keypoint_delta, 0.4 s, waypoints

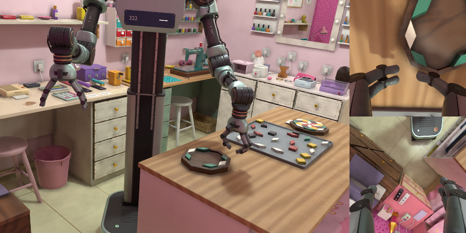R -366 387 1149, 0 100 0, 100 0 5, 126, tips 0 -75 146, 12 74 147, -12 74 147. L 289 567 1251, 0 100 0, -74 0 67, 31, tips 0 24 130, 12 -23 131, -12 -23 131. Base. Camera 629, 3 33 94, 100 -8 0

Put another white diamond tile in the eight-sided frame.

R501500500 L602501607499500507500500495t500500500i500500500m500500499 B500500500
